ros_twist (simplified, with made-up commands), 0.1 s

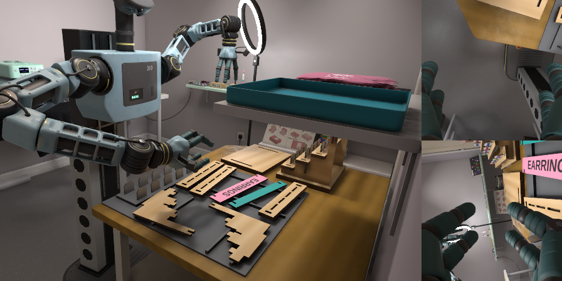R 432 -131 173, 36 92 -16, -15 -11 -98, 33, tips 19 -25 131, 19 24 131, -19 24 131, -19 -24 131. L 301 357 327, 0 0 -100, 0 -100 0, 112, tips 19 66 131, 19 -66 131, -19 -66 131, -19 66 131. Base. Camera 772 -860 470, -38 87 -31, 91 41 5

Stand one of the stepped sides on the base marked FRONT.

right_twist: {linear: {x: 0.045, y: -0.063, z: -0.064}, angular: {x: 0.10, y: 0.76, z: -0.78}}
right_gripper: {position: 0.033}
right_thumb: {thumb_x: 0.000, thumb_y: 0.000, thumb_z: 0.000}
right_index: {index_x: 0.000, index_y: 0.000, index_z: 0.000}
right_middle: {middle_x: 0.000, middle_y: 0.000, middle_z: 0.000}
right_ring: {ring_x: 0.000, ring_y: 0.000, ring_z: 0.000}
left_twist: {linear: {x: 0.000, y: 0.000, z: 0.000}, angular: {x: 0.00, y: 0.00, z: 0.00}}
left_gripper: {position: 0.112}
left_thumb: {thumb_x: 0.000, thumb_y: 0.000, thumb_z: 0.000}
left_index: {index_x: 0.000, index_y: 0.000, index_z: 0.000}
left_middle: {middle_x: 0.000, middle_y: 0.000, middle_z: 0.000}
left_ring: {ring_x: 0.000, ring_y: 0.000, ring_z: 0.000}
cmd_vel: {linear: {x: 0.000, y: 0.000}, angular: {z: 0.00}}
